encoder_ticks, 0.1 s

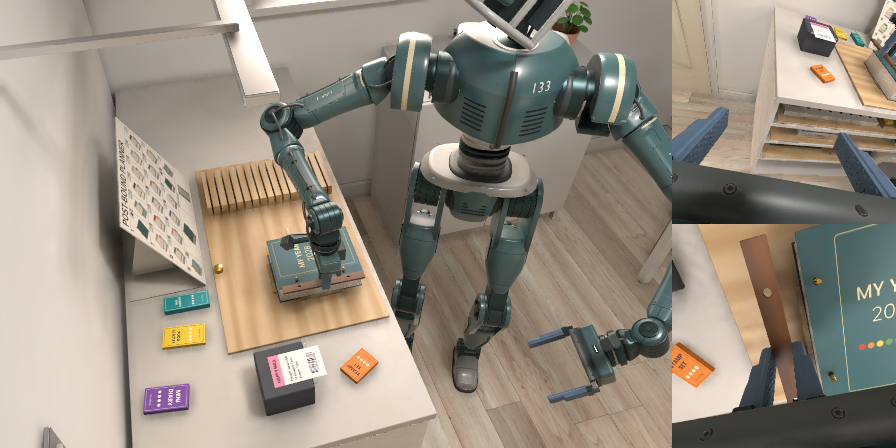R joints 25 63 -42 109 62 -85 -80, 380 -343 110, 0 -1 -100, -90 -44 0, 19. L joints 51 45 -72 72 136 -45 97, 548 146 149, 24 -85 -46, -95 -30 7, 110. Torso joints 491. Base. Camera 1231 -171 1199, -69 -12 -72, -19 98 2
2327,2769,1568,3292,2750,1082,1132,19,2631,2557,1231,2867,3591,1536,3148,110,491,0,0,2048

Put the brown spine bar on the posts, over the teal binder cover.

2322,2773,1570,3296,2751,1085,1134,0,2630,2557,1231,2867,3591,1536,3148,110,491,0,0,2048
